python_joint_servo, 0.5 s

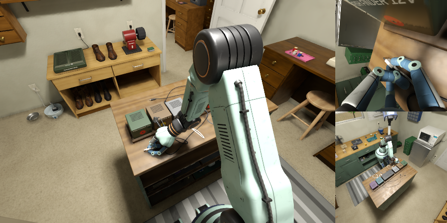R joints 10 34 126 -101 -49 -162, 390 107 876, 13 71 -69, -14 -68 -72, 16, tips 0 28 103, 9 2 144, -10 2 145. Torso joints 278. Base. Camera 43 176 1527, 60 -28 -75, -43 -90 0
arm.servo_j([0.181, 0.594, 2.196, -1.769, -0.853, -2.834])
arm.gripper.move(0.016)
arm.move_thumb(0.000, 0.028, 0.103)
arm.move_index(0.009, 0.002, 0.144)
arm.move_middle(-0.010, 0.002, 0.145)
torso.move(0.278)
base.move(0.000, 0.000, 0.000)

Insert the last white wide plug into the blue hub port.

arm.gripper.move(0.014)
arm.move_thumb(0.000, 0.028, 0.102)
arm.move_index(-0.007, -0.004, 0.133)
arm.move_middle(0.008, -0.005, 0.132)
